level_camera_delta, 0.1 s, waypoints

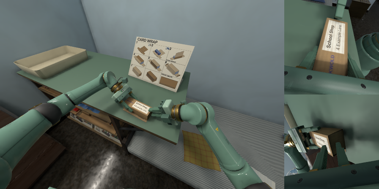R 53 401 281, -69 58 43, 49 82 -30, 22. L -45 424 341, 69 58 -43, -53 0 -85, 62. Base. Camera 456, 0 70 71, 100 0 0

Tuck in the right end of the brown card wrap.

R504501497501500500500 L500500500500500500496 B500499500
